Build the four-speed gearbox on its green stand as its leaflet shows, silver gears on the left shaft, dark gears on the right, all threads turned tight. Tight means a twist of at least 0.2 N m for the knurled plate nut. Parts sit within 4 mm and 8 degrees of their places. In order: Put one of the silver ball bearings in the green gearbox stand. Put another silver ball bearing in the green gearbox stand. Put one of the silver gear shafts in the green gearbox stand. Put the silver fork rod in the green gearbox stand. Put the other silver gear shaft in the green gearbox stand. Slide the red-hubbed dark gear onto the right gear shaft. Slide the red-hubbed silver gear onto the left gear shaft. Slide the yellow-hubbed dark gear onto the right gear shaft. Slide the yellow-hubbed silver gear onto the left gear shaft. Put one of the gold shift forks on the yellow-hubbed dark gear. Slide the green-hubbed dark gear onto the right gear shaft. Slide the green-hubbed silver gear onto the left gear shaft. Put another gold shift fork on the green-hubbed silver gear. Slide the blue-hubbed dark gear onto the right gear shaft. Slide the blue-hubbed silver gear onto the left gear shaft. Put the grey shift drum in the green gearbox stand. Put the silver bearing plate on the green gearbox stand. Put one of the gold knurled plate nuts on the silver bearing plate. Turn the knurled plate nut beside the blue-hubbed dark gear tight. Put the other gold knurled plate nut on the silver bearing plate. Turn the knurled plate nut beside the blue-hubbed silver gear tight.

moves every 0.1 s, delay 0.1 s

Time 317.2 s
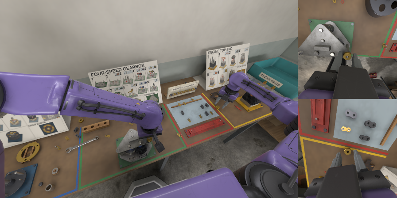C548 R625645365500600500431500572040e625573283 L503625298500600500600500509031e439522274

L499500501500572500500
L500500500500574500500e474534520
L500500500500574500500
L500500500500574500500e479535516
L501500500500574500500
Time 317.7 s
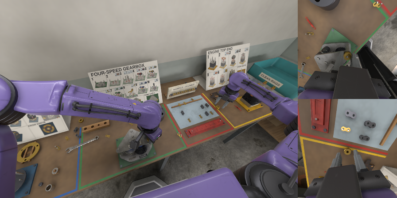C548 R625645364500600499431500572040e625573283 L503625298500600501562500421024e430533280

L501500500500574500500e485536513
L501500500500574500500
L501500499500574500500e487534509
L501500499500574500500
L501500499500574500500e491535507
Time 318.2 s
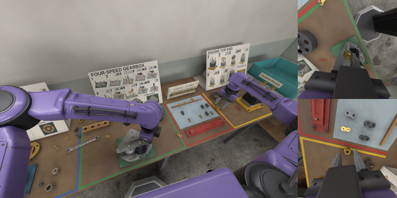C548 R625645364500600499431500572040e625573283 L503625298500600501455500410024e424547285

L501500498500574500500
L500500498500574500500e495536505
L500500498500574500500
L500500498500574500500e495535502
L500500498500574500500
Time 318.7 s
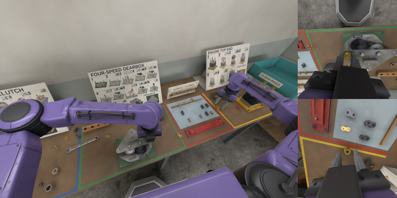C548 R625646364500600499431500572040e625573282 L503626298500600501400500502024e420562287

L499500498500574500500e498532500
L499500498500574501500e502530500
L499500498500574501500
L499501498500574501500e503531498
L498501498500574500500
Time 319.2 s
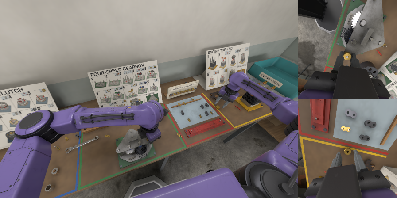C548 R625645364500600499431500572040e625573282 L504625298500600501458500591024e420575287

L498501499500570500500e504531496
L498501499500549500500
L498500499500525501500
hold
hold
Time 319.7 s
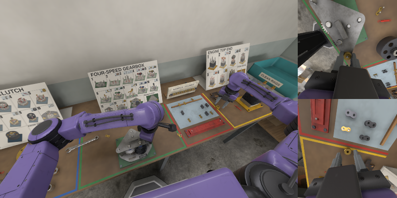C548 R625645364500600499431500572040e625573283 L504625298501600500533499594024e421585286

L498500500500500500500
hold
hold
L499500500500500500500
hold
hold
hold
L500500500500500500500
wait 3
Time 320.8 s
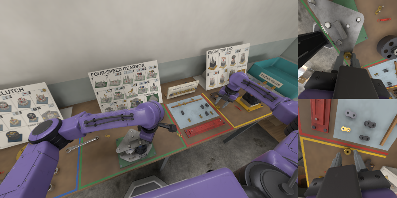C548 R625645365500600499431500572040e625573283 L504625298501600500535499594024e422586287

L499500500500495500510
L499500500500474500509
L498500500500450500500e497478503
L499500499500433500500
L499500499500427500500e498470503
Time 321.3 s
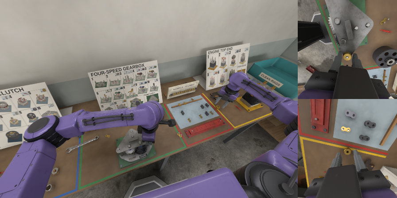C548 R625645364500600499431500572040e625573283 L504625298500600501499499600033e421582287

L500500500500426500500e499471502
L500500500499426500500
L500499500500426499500e500470500
L500499500500426499500
L500499500500427499500e500471498
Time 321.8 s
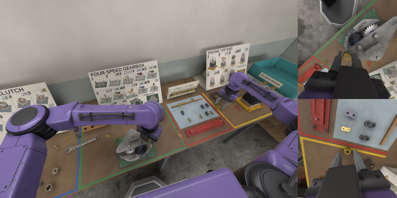C548 R625645364500600499431500572040e625573283 L504626298500600501409500542033e420568288

L500499500500427500500e504471498
L500500500500427500500
L500500500500426500500e506469496
L499500500500426499500
L499499499500426499500e507468493
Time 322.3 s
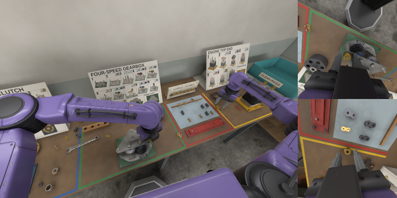C548 R625645364500600499431500572040e625573283 L504626298500600501423500436033e422555287

L499499499499426499500
L500500499499426500500e512470492
L500500500499426500500
L500500500500427500500e515470489
L500499500500427500500
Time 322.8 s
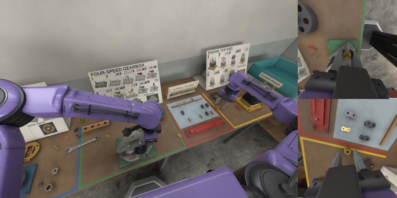C548 R625645364500600499431500572040e625573283 L504626298500600500535500406033e428538282

L500499500500427499500e518469486
L500499500500426499500
L500500500500426499500e522471483
L500500500500426500500
L500500500499435500500e523477482
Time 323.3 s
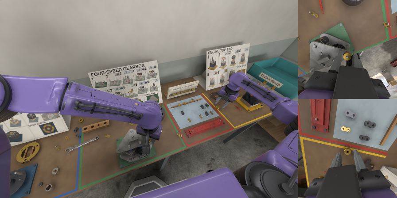C548 R625645364500600499431500572040e625573283 L504626298500600501600500491033e438524275

L500499500500476500500
L500499500500524500467e487511509
L499500500500560500500
L500500500500572500500e472531521
L500500500500575500500
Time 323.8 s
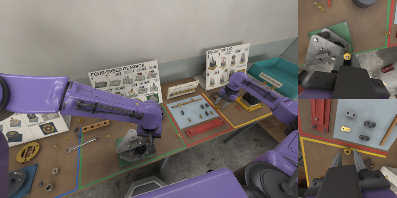C548 R625645364500600499431500572040e625573283 L504626298500600500597500478024e437525275

L500500500500575500500e476535518
L500500500500574500500
L501500500500574500500e481535514
L501500500500574500500
L501500500500574500500e486535511
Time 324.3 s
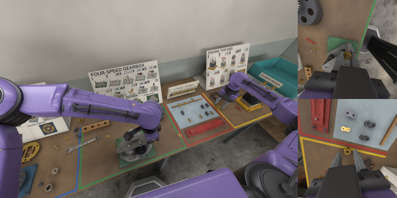C548 R625645364500600499431500572040e625573282 L503625298500600501510501401024e426541283

L501500499499574500500
L501500499499574500500e488534508
L501500499500574500500e491535507
L501500498500574500500
L500500498500574500500e495535505
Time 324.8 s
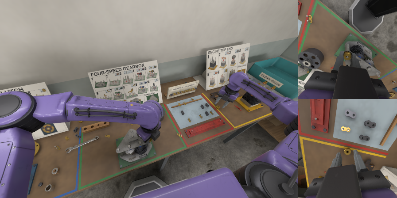C548 R625645364500600499431500572040e625573282 L503626298500600501415500448024e422556286

L500500498500574500500
L500500498500574500500e495533502
L500501498500574500500e498533502
L499501498500574500500
L499501498500574501500e501531500
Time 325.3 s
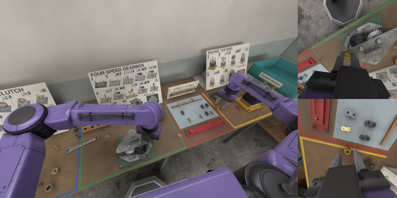C548 R625645364500600499431500572040e625573282 L504626298500600501411500545024e420567287

L499501498500574501500e502531499
L499501498500574501500e503533498
L498501498500574500500
L498501499500570500500e504530496
L498501499500550500500
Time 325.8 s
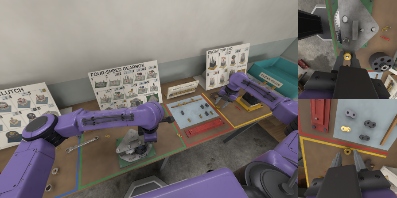C548 R625645364500600499431500572040e625573283 L504626298501600501501499600024e420580287

hold
hold
L498501500500501501500
hold
hold
L499500500500500500500
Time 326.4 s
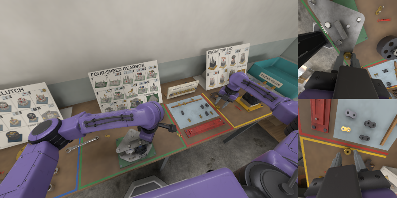C548 R625645365500600499431500572040e625573283 L504626298501600501534499594024e421585286

hold
hold
hold
L500500500500500500500
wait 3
L499500500500495500510
L499500500500474500508
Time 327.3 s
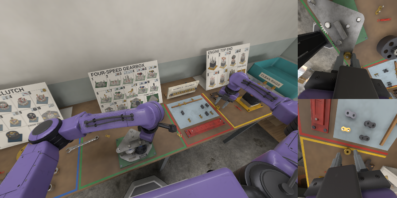C548 R625645365500600499431500572040e625573283 L504626298501600500534499594024e422585287

L498500500500450500500e497478503
L499500499500433500500
L499500499499427500500e497473502
L500500499499426500500
L500500500500426499500e499472502
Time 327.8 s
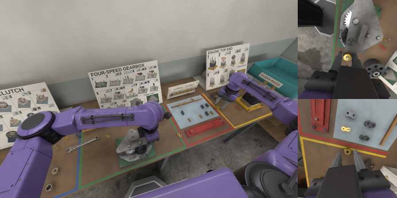C548 R625646365500600499431500572040e625573283 L504626298500600500455500590032e420577288

L500500500500427500500
L500499500500427500500e502471500
L500499500500426500500
L500500500500426499500e504472498
L500500500500426499500
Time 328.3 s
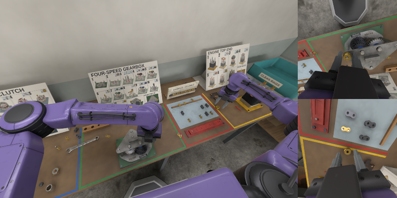C548 R625646365500600499431500572040e625573283 L504627298500600501401500487032e421561287

L500499500500426499500e504470495
L499499500500426500500
L500499499499426500500e508470494
L500499500500427500500
L500500500500427499500e511470492
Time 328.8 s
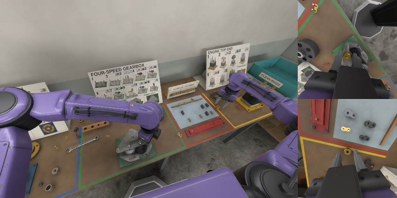C548 R625645365500600499431500572040e625573283 L504626298500600500459500409032e423549286

L499500500500427500500
L499500499499426499500e514470489
L500499500499426500500
L500500500500426500500e518471486
L500499500500426500500
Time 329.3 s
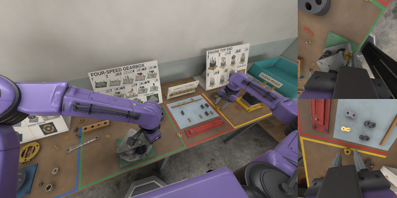C548 R625645364500600499431500572040e625573283 L504626298500600500564500423032e429535281

L500500500500427499500e521472483
L500499500500427499500
L499500500500435499500e523476483
L499500500500475500500
L500500500500521500467e490510508
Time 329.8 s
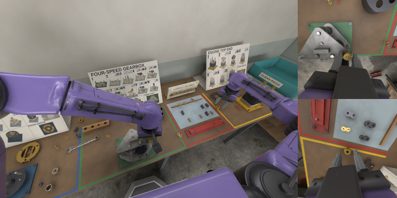C548 R625645365500600500431500572040e625573283 L503626298500600501598500521032e441521273

L500500500500556500500
L499500500500568500500e474529519
L500500500500571500500
L500500500500571500500e477533517
L500500500500570500500
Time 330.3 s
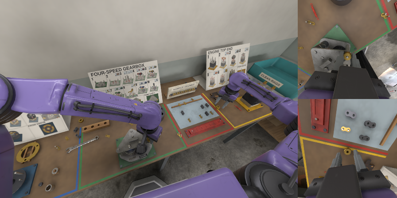C548 R625645364500600499431500572040e625573283 L503626298500600500581500441024e433529278

L501500500500570500500e482533514
L501500500500570500500
L501500500500570500500e485533511
L501500499500570500500
L501500499500570500500e487533508
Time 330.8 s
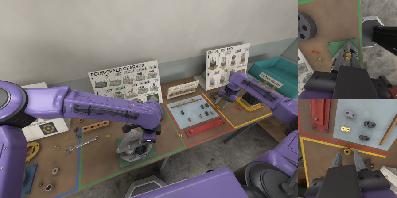C548 R625645364500600499431500572040e625573283 L503626298500600501487500401024e426543284

L501500499500570500500
L501500499500570500500e491533506
L501500498500570500500
L500500498500570500500e494533504
L500500498499570500500
